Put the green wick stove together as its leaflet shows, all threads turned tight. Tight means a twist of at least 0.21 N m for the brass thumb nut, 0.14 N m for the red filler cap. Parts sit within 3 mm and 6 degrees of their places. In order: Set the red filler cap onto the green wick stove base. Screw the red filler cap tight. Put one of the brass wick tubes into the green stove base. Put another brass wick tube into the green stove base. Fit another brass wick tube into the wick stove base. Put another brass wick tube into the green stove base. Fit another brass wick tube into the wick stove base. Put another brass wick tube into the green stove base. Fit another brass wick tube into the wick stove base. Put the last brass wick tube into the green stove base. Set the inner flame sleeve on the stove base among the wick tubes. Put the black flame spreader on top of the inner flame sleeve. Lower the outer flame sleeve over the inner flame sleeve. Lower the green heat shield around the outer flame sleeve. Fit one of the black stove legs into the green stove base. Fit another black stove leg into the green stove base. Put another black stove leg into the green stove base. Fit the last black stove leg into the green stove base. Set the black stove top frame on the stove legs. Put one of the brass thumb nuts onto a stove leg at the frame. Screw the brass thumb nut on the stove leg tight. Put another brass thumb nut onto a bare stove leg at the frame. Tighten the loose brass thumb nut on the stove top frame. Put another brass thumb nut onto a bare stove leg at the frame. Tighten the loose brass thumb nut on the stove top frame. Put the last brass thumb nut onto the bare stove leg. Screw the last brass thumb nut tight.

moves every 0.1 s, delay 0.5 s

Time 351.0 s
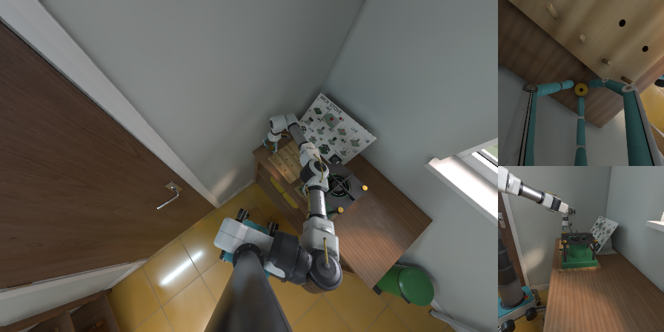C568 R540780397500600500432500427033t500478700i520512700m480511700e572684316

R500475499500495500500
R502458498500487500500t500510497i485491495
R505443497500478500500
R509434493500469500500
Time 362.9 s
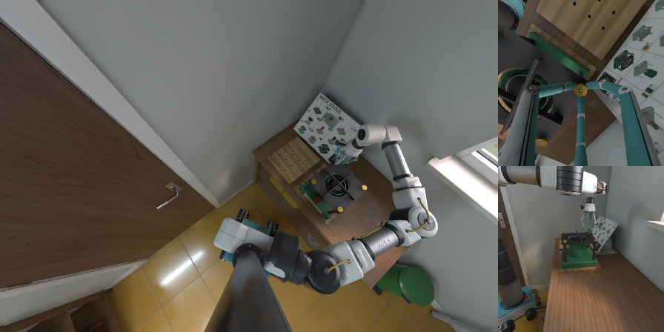C568 R627733352500600500574500567021t500483698i515509698m486509698e640660264

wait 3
R498496499
hold
hold
R498496499500523500500
R498497499500547500500
R498497499500566500500
R498497499500573500500i480487491m519486491
R498497499500575500500
R498497499500576499500
R498497499500577499500
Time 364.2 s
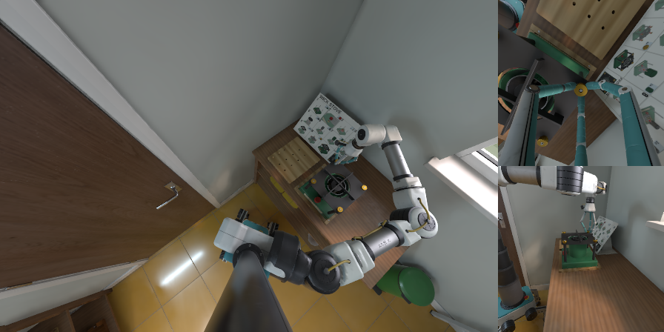C568 R626733352500600500577500564021t500483698i514509698m486509699e640660264

R498497500500577499500
R498497500500577500500
R498497500500577500500
R498497500500577500500
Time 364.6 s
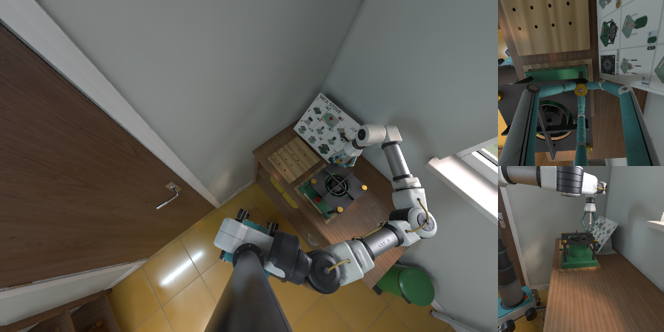C568 R626733352499600500600501494021t500483698i515508698m486509699e640661264

R498497500500577500500
R498497500500577499500e500500499
R499497499500577499500
R499497499500577499500m519485491
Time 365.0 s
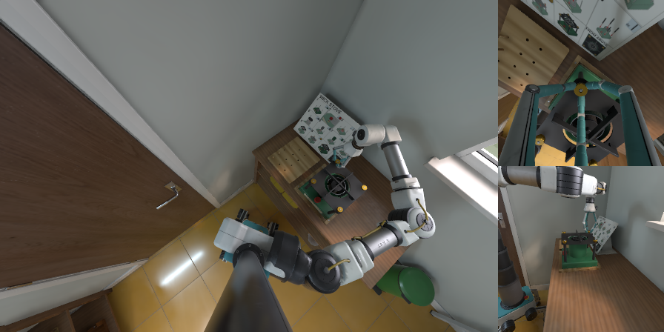C568 R626733352500600500562500422021t500483698i515508698m486509699e640662264

R499497499500577500500
R499497499500577500500
R499497499500577500500
R499497499500577500500
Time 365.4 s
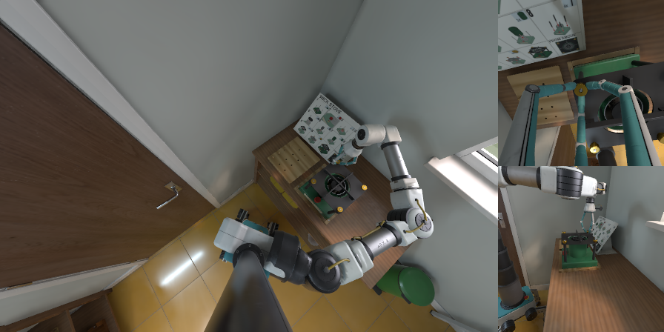C568 R626733352499600500483500402021t500483698i515509698m486509699e640663264

R499497499500577500500
R499497499500577500500
R499497499500577500500
R499497499500577500500e500500501
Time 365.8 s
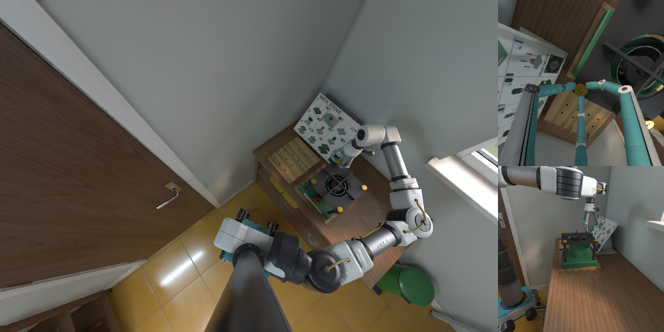C568 R626733352500600500410500457021t500483698i514509698m486509699e640664264

R498497499500573500500t500512497i485491494m514488494
R498496498500553500500t500504499i495497498m505496498
R498496498500531500500t500499500i501500500m499500500
Rt500499500i501501500m499501500
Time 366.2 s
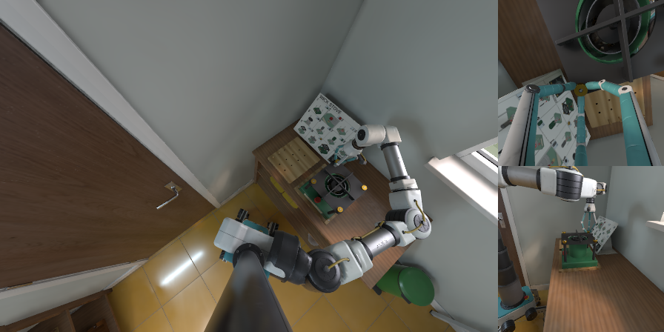C568 R626734352500600500408500539021t500483698i514509698m486509699e640665263

R498497499t500498500i501501500m499500500
Rt500498500i502501500m499500500
Rt500497500i503501500m498501500
Rt500499500m498501499
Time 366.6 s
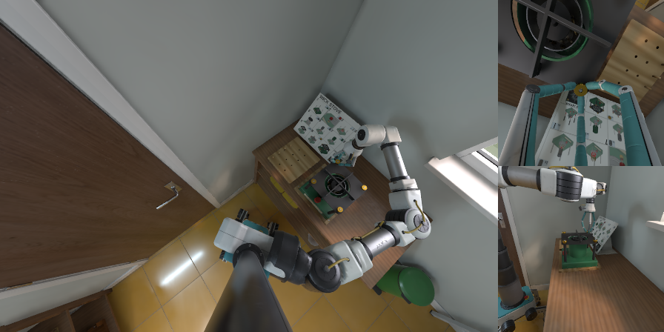C568 R626733352500600500453500588022t500482698i515509699m485509699e640665263

Rt500499500i502501500m497501500
Rt500498500i502501500m497501500
R499499499500496500500t500497501i502501501
R499499499500476500500i502501501
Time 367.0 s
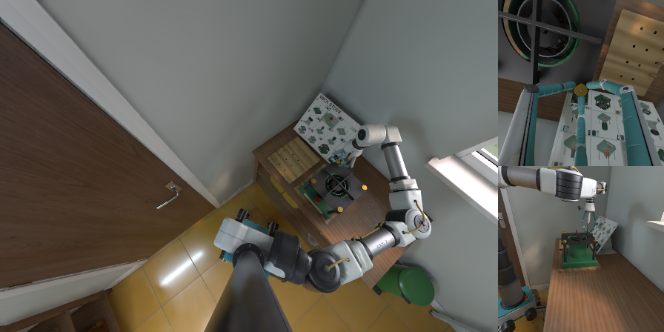C568 R626733352500600500463500593030t500479698i518511699m482511699e640665264

R499499499500453500500t500498501
R498498500500435499500
R498498500500427499500
R498498500500424499500
R498499499500423500500
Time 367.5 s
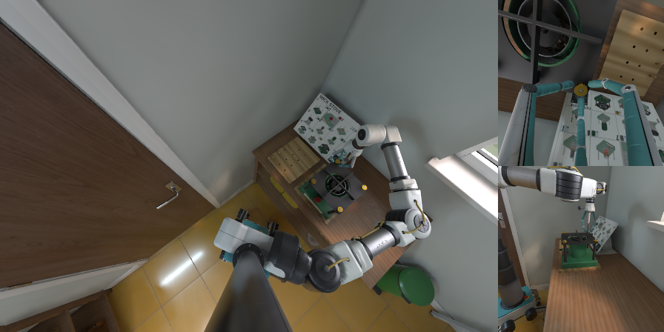C568 R626733352500600500461500592035t500476699i521512699m479512699e640665264

R499499499500423500500
R499499499500423500500
R499499499500423500500
R498498499500422500500
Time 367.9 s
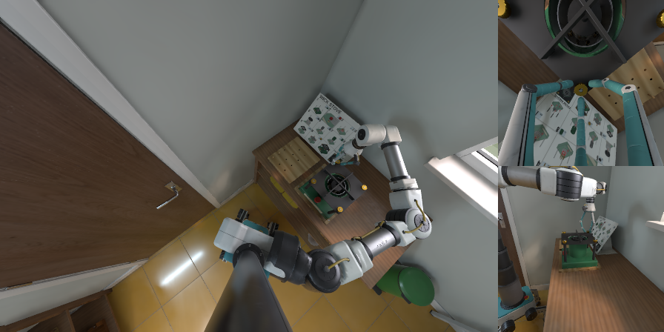C568 R626733352500600500412500547037t500475700i521512700m479512699e640665264

R498498499500422500500
R498498500500422500500
R498499500500423500500
R498499500501423500500e501495499
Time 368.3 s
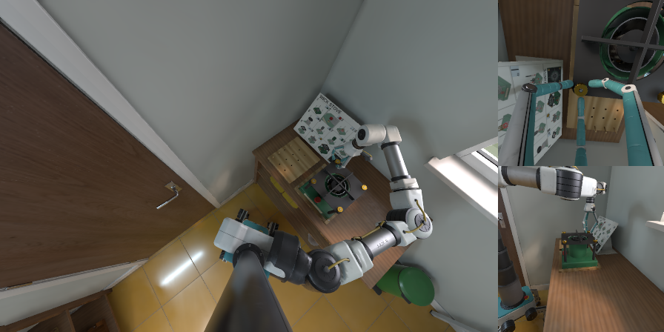C568 R626733352500600500406500465037t500475700i521512700m479512699e640664264

R499499499501423500500
R499498499501422500500
R499499499500422500500
R498498500500422500500
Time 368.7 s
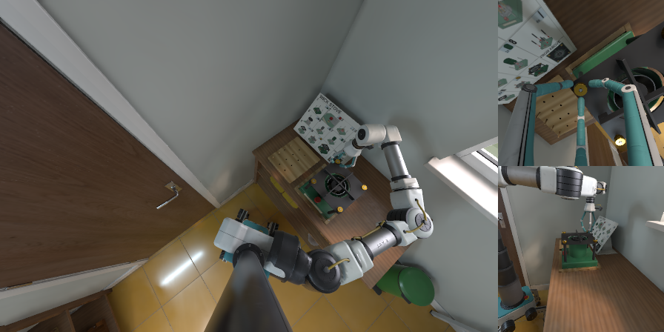C568 R626733352500600500465499406037t500475700i521512700m479512699e640663264

R498498500500423500500
R498498499500423500500
R499499499500423500500
R499499499500422500500
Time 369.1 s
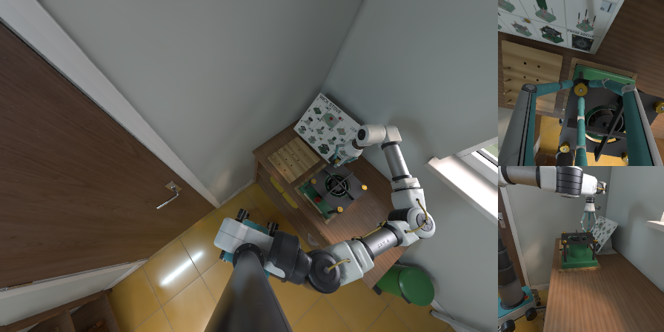C568 R626733352500600500556500417037t500475700i521512700m479512699e640662264

R499499499500422500500
R498499499500426500500t500503500i497498500m501499501
R498499499500446500500t500509500i495497500m506496501
Rt500506500i495497500m509495500
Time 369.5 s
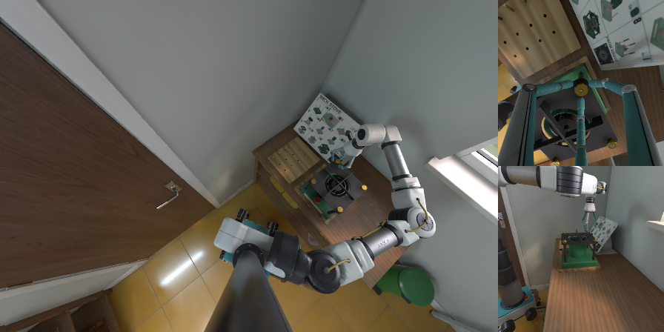C568 R626733352500600500599500488037t500475700i521512700m479512699e640661264

Rt500505500i495497500m505497500
Rt500502499i498499499m502499499
Rt500509497i490494496m510495496
Rt500514495i484490493m518490493
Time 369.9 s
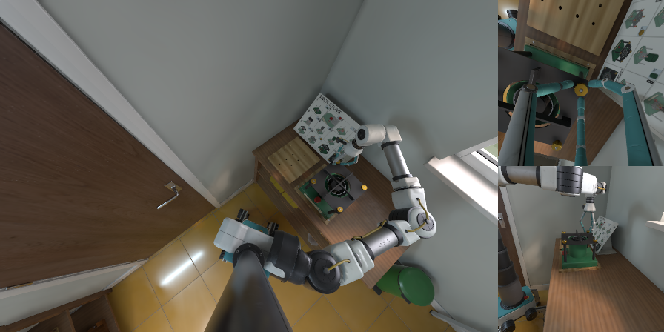C568 R626733352500600500582500557034t500477700i520511700m479512700e640661264

Ri484490494m518490493
hold
hold
R499497499
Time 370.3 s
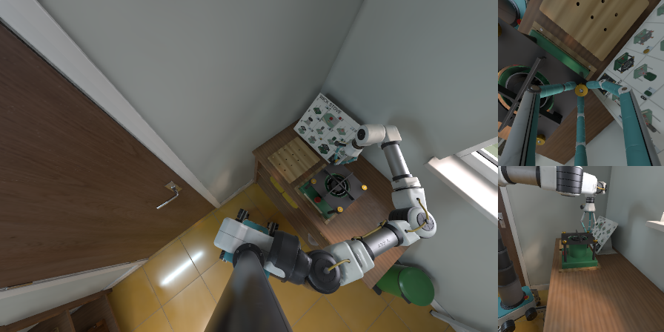C568 R626733352500600500571500570023t500483699i516509699m484509700e640661264

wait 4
R499498500501523500500
R499498500501547500500
R499498499500566500500i483493494e500500500
R498498500500574500500
R498498500500576500500
R499498499500577500500
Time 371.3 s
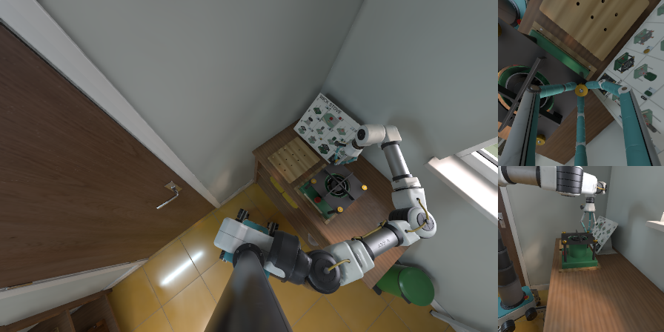C568 R626733352500600500572500570021t500483699i515508699m485508699e640661264

R499498499500577500500m516488493
R499498499500578500500
R499498499500578500500t500514496i481493494m517488493
R498498499500578500500t500513496i483494494m516489493
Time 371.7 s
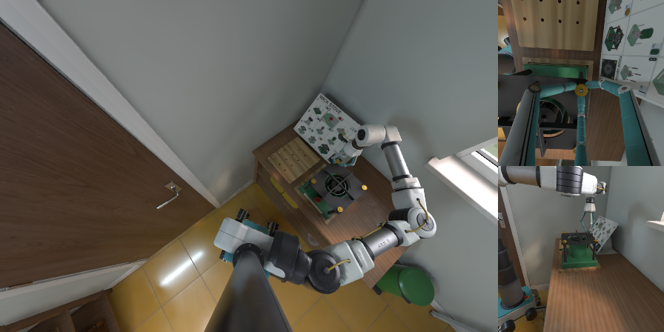C568 R626733352500600500600500498021t500484699i516508699m485509699e641661264

R498498499500577500500
R498498499500577500500e500500501
R498498499500577500500
R498498499500578500500t500515495i480493493m519487492
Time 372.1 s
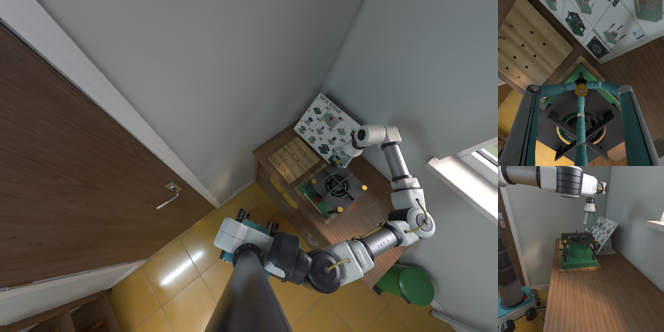C568 R626733352500600500564500424021t500483699i516508699m485508699e641662263

R498498499499578500500t500513496i483494494m516489493
R498498499499578500500
R498498499499577500500t500514496i482494494m517488493
R498498499500577500500t500516495i479492493m520487492
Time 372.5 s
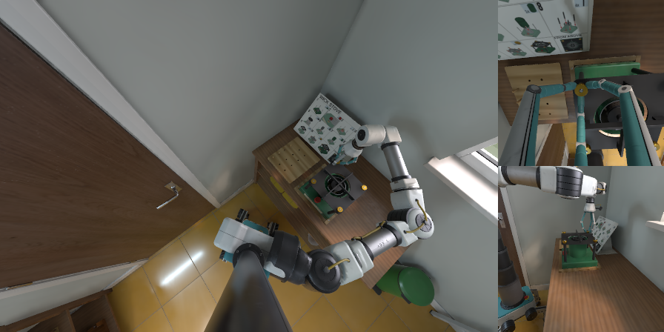C568 R626733352500600500496500400021t500483699i516508699m485508699e640663263

R498498499500577500500t500513496i483494494m516489493
R498498499500578500500
R498498499500578500500
R498498499500578500500m517489493
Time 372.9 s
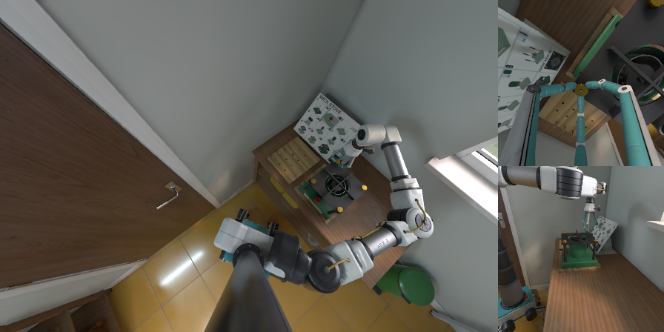C568 R626733352500600500422500438021t500483699i515508699m485508699e640663264

R498498500500577500500
R498498500500573500500t500510497i487496496m513491495e500501500
R498498500500554500500t500503499i496498499m504497499
Rt500499500i501500500m499500500
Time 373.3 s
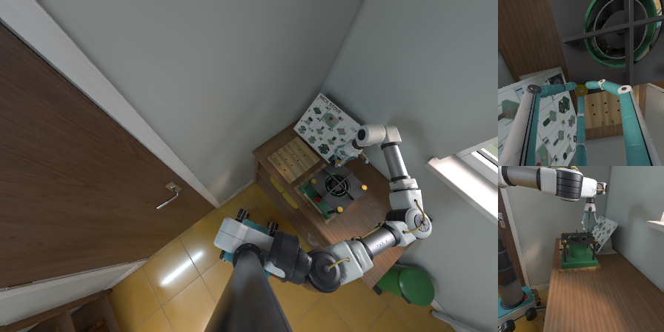C568 R626733352500600500404500528021t500483699i515508699m485508699e640665264

R498498500500513500500t500499500i501501500m499501500
Rt500499500i501502500m498501500
Rt500498500i501502500m498501500
R499498499t500495500i504503500m495503500
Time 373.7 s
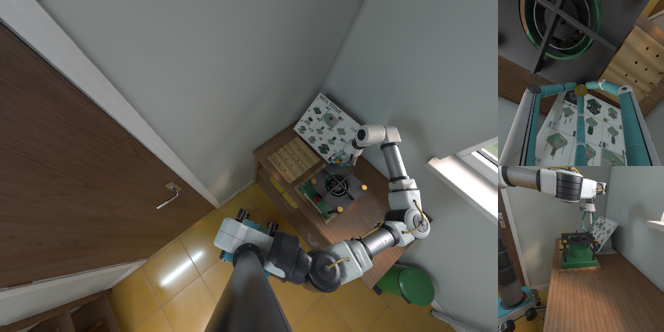C568 R626733352500600500446500584021t500483699i515508699m485508699e640666264

Rt500495500
Ri503502500
hold
R498499499500496500500t500499500
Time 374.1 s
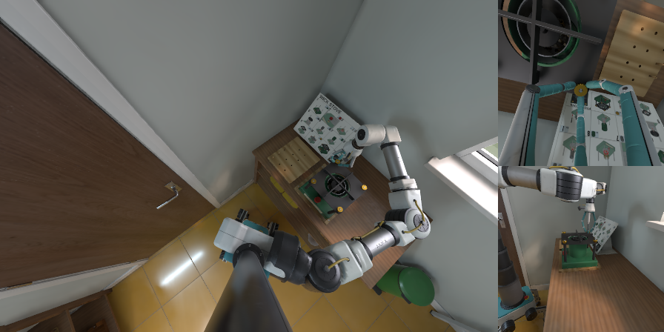C568 R626733352500600500462500593026t500481699i517510699m482509700e640665264

R498499499500476500500i501500500
R498499499500453500500
R499498500500434499500
R499498500500426499500
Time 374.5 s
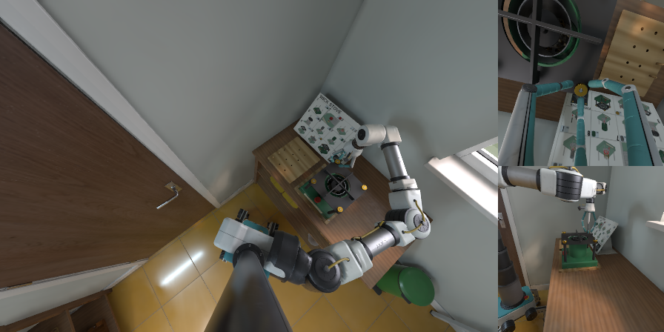C568 R626733352500600500462500593037t500475699i521512699m478512700e640665264

R499498500500423500500
R498499499500421500500
R499499499500421500500
R499499499500421500500
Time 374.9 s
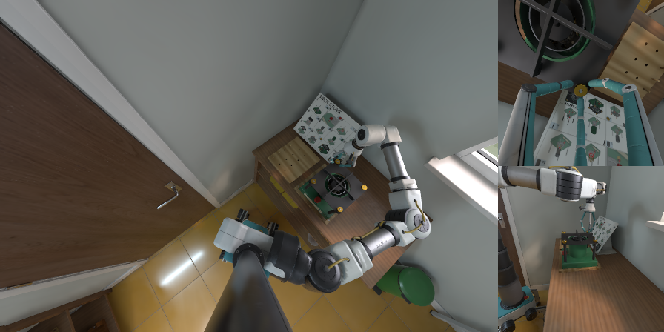C568 R626733352500600500430500571038t500475699i522512699m478512700e640665264

R498499499500421500500
R498499499500421500500
R498498500500421500500
R499498499501421500500e501495500
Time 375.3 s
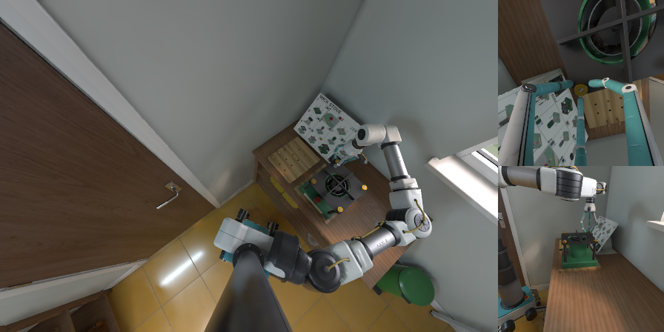C568 R626733352500600500400500504038t500475699i522512699m478512700e640664264

R499498499501421500500
R499499499500421500500
R498499499500421500500
R498499500500421500500
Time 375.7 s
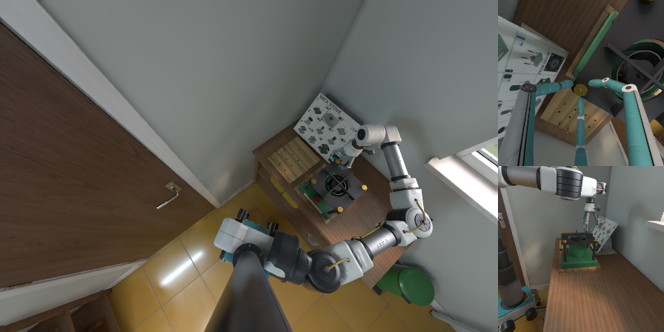C568 R626733352500600500441500420038t500475699i522512699m478512700e640663264

R498498500500421500500
R498498500501421500500
R498498499501421500500
R499499499500421500500
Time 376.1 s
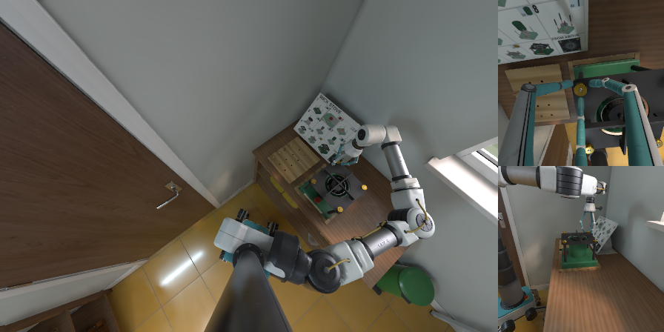C568 R626733352500600500512500401038t500475699i522512699m478512700e640662264

R499499499500421500500
R499499500500421500500
R498498500500421500500
R498498499500425500500t500502500i497499500m503499500
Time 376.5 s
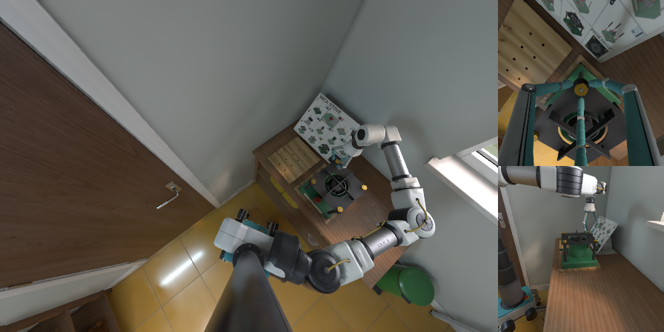C568 R626733352500600500589500455038t500475699i522512699m478512700e640662264

R498498499500445500500t500508500i493496500m508496500e501495499
R499499499500468500500t500501500i498499500m502499499
Rt500506498i492495497m508495497
Rt500512496i484491494m517491494
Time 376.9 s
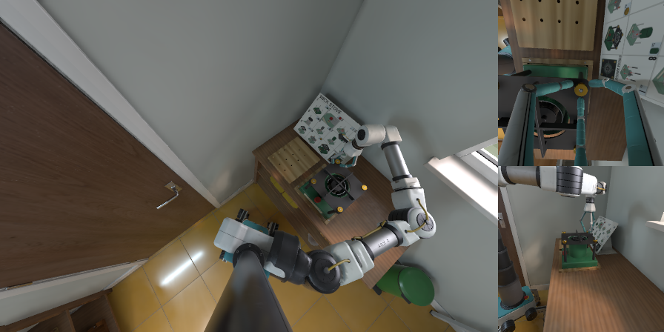C568 R626733352500600500592500539038t500475699i522512699m478512700e640661264

Rt500519494i476486491m524486491
Ri477487491m524487491
Rt500516495
Rm523489491
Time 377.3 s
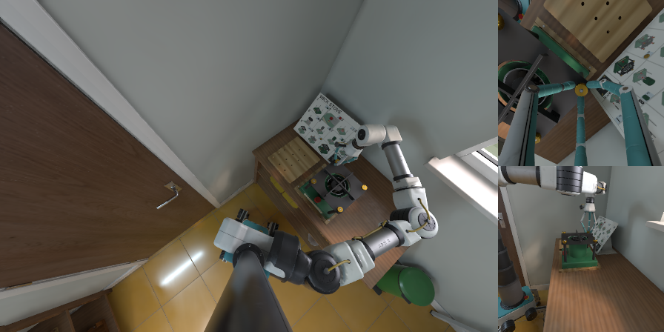C568 R626733352500600500565500576028t500479699i518510699m482510699e641660264

hold
Rm524489491
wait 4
R498499500
hold
Rt500515495m525490490
hold
hold
R498499500500524500500t500522492i469481485m532483485
R498499500500549500500t500524491i467480484m533481484
R498499500500569500500m533480483
R498499500500577500500
R498499500500579500500
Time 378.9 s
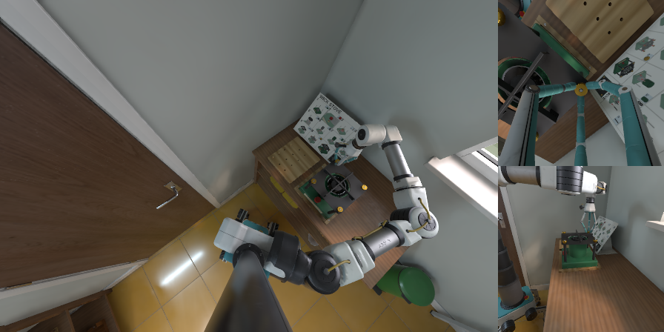C568 R626733352500600500563500578021t500483698i515509698m486509699e640659264

R498499500500580500500
R498499500500580499500
R498499500500580499500t500524491m532479483
R498499500500581500500
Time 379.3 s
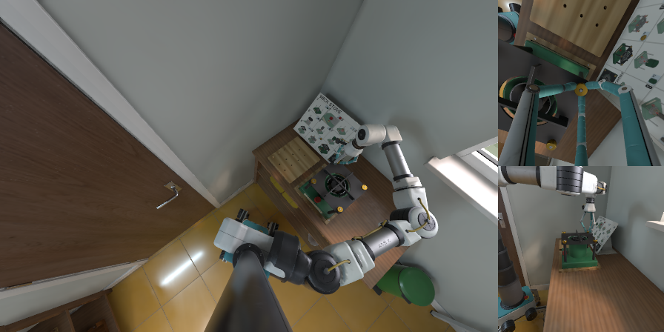C568 R626733352500600500593500537020t500483698i515508698m487509698e640660264

R499499500500581500500
R499499500500581500500
R499499500500580500500i466481483m532478483
R499499500500580500500t500521493i470483486m529480486e500501499
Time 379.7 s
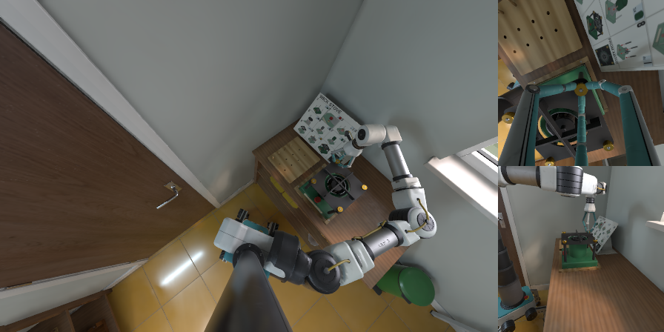C568 R626733352500600500588500453020t500484698i515508698m487509698e640661264

R499499500500580500500t500524491i467481483m532478483
R499499500500581500500
R499499500500581499500t500522492i470483486m529480485
R499499499500581500500t500519494i473485488m525482488
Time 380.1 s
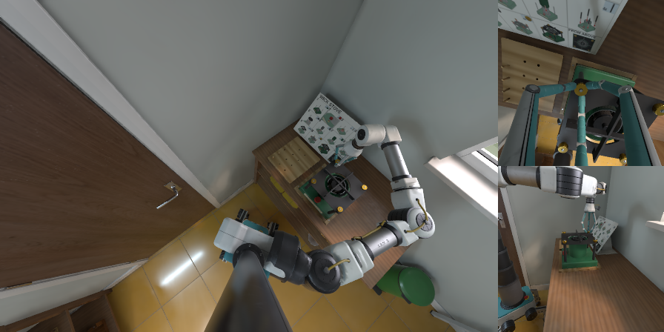C568 R626733352500600500530500405020t500484698i515508698m487509698e640662264

R499499499500580500500t500516495i477487490m522483490
R499499499500580500500t500519494i473484488m525482488
R499499499499578500500m527484487
R499499499499563500500t500520493i472484487m528485487
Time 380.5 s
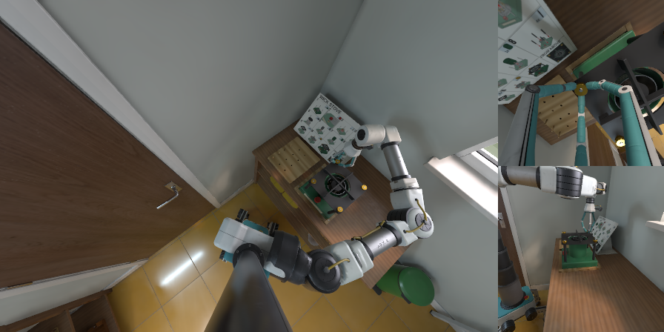C568 R626734352500600500436500423020t500484698i514509698m486509698e640663264

R499499499500546500500i471484487m529484487
R498499499500532500500t500522492i469484485m531483485
R498499498500526500500t500525491i465483483m532480483
R498499498500523500500
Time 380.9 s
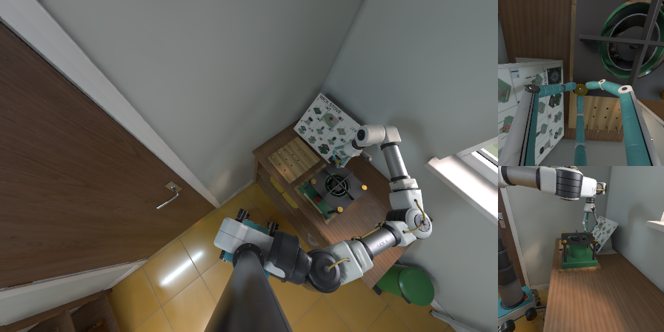C568 R626734352500600500401500489020t500483698i515508698m485507698e640664264

R498499498500522500500t500524491i464484483
R498499498500522500500i464485484
R498499498500522500500m530478484
R497499498500522500500i463486483m529477484e501497499
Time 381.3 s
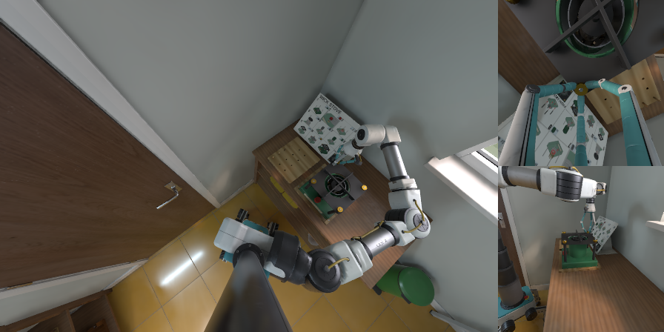C568 R627734352500600500413500550020t500483698i516507698m487508698e640666264

R497499498500521500500i462487483m528476484
R497499498500516500500
Ri461489483m527475484
hold
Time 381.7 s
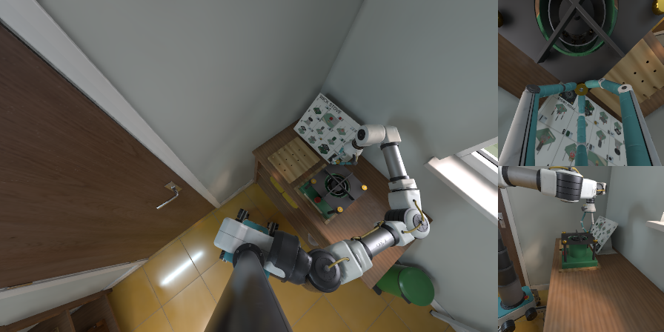C568 R627734352500600500426500567020t500484698i517506698m488509698e640666264

Rt501524491i460490483m526474484
hold
Rt501524491i459491482m526474484
Rt500512496i479494493m514486493
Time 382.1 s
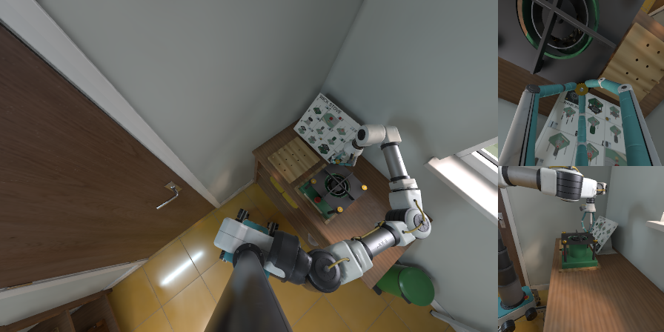C568 R627734352500600500444500583020t500484698i518505699m489510698e640665264

Rt500499500i500499500m501500500
Ri501500500m500501500
Rt500499500i501501500m499500500
Rt500499500i501502500m499500500
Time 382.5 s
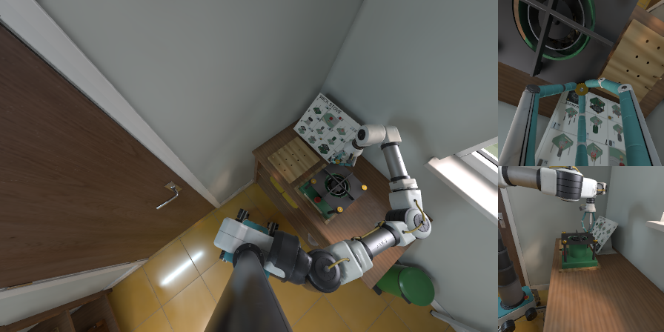C568 R627734352500600500446500584020t500484697i518505699m489509698e640665264

Rt500498500i502502500m499500500
Rt500497500i503502500m498501499
Ri502501500
Rt500501500
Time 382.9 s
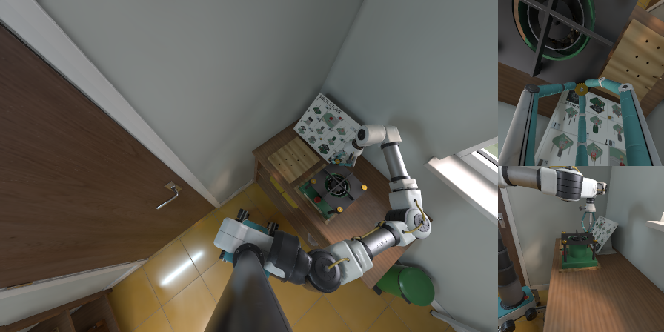C568 R626734352500600500446500584024t500482698i519505699m487511698e640665264

Rt500500501i500502500m497501500
R498493500t500498501i500503500m496501501
R498483499t500497501i500503501m496500502
R496469502t500497500i500502500m497500501
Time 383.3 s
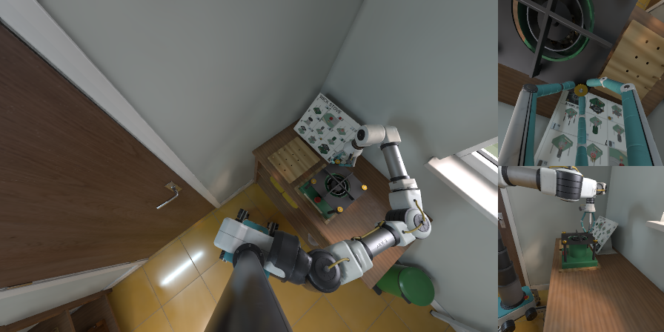C568 R626734352500600500446500584030t500478698i522508699m484512698e640665264

R492455506t500498500
R482448514t500494500i504504500m495502500
R471449524t500489500i509506500m490505500
R460458533
R454469540i505503500
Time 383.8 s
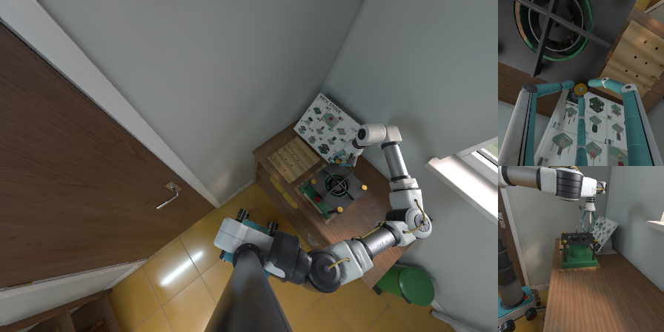C568 R626730352500600500446500584036t500476699i522511699m479513699e640663264

R450480543
R450488544
R456495538
R465501529
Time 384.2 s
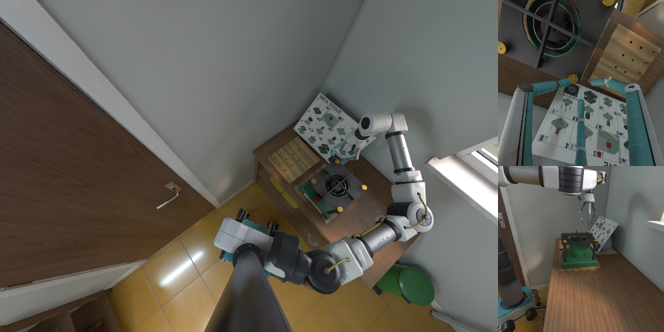C568 R621716357500600500446499584053t500467699i528516699m472516699e638659269

R477503518
R487503509
hold
hold
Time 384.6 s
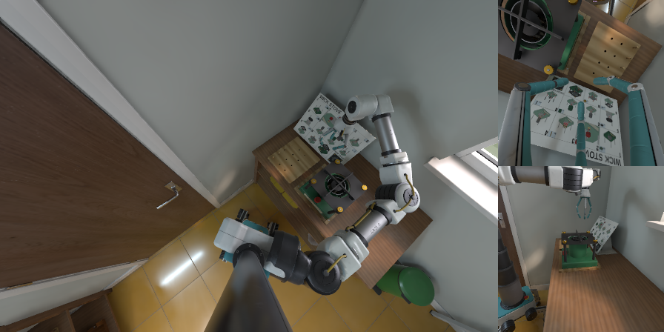C568 R606710370500600500446500584059t500464699i531518699m469518699e630655284

hold
hold
hold
hold
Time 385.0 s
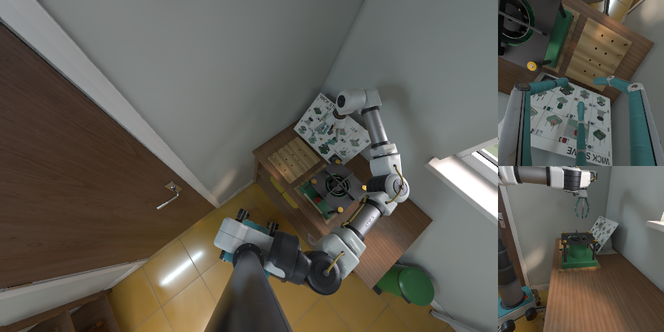C568 R599711376500600500446500584059t500464699i531518699m469518699e623655292

hold
hold
hold
hold
